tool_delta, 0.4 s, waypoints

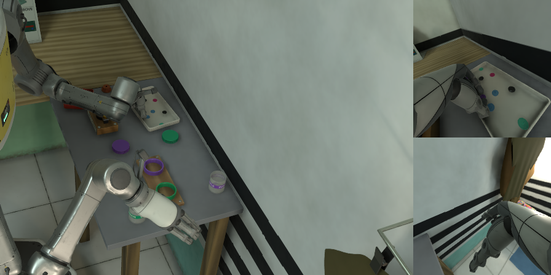R 60 1148 941, 30 87 40, 80 0 -60, 104, tips 9 -10 133, 25 112 135, 7 113 135, -11 113 131. L -65 1351 1589, 33 94 8, 23 0 -97, 6, tips 17 -35 123, 18 -66 124, 7 -47 80, -11 -43 71. Camera 2162, 8 67 74, 99 -12 0

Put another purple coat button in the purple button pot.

R499501500 L500499500500500500494t501493498i501506498m500501500r500500500
